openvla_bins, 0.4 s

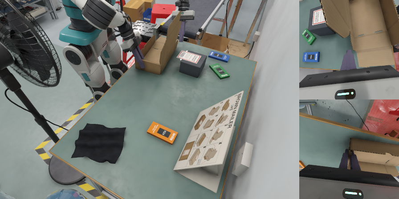R -35 -191 1005, 40 72 56, 39 -69 60, 9. L 199 -375 1149, -2 95 32, -91 -16 39, 0. Base. Camera 1390, 0 -66 -75

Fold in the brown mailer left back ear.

128 128 128 128 128 128 0 82 137 126 132 149 108 0 128 128 128
